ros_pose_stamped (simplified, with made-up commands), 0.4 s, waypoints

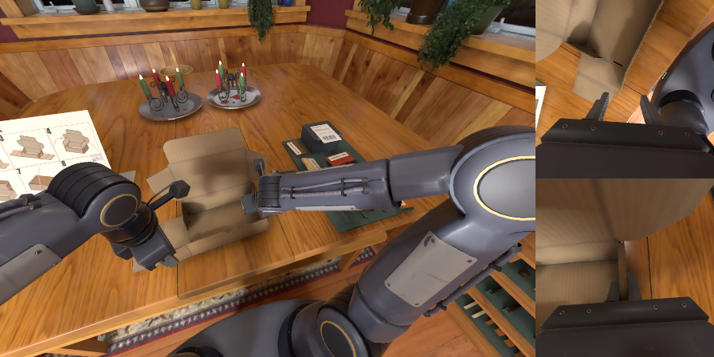R 417 -103 796, 55 4 -83, 7 -100 0, 9. L 289 131 888, 16 1 -99, -89 -43 -15, 56. Base. Head -17 46. Camera 47 -24 1298, 66 -20 -72, -29 -96 0
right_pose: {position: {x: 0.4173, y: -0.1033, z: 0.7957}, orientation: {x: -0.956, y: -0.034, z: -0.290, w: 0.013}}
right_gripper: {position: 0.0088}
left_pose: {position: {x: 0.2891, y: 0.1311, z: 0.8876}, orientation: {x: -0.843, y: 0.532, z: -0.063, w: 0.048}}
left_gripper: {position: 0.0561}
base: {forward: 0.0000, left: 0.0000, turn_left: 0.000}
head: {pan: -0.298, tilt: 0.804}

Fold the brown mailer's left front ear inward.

right_pose: {position: {x: 0.4184, y: -0.1063, z: 0.7887}, orientation: {x: -0.952, y: -0.037, z: -0.304, w: 0.008}}
right_gripper: {position: 0.0042}
left_pose: {position: {x: 0.2511, y: 0.1537, z: 0.8446}, orientation: {x: -0.725, y: 0.671, z: -0.113, w: -0.107}}
base: {forward: 0.0003, left: 0.0003, turn_left: 0.000}
head: {pan: -0.295, tilt: 0.804}
